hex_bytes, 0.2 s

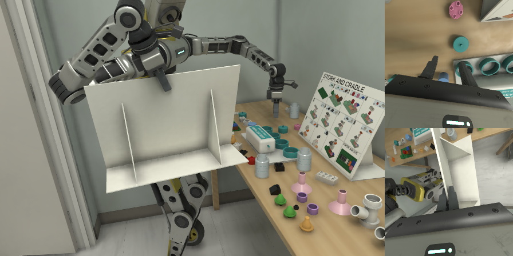R -86 161 758, 24 88 40, 25 34 -91, 3. L 368 465 1320, -1 100 0, -22 0 -98, 52. Base. Camera 552, -3 36 93, 100 9 0

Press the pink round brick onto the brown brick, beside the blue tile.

800800800800800800FF0A657D885F7F58BF8FF880800800800
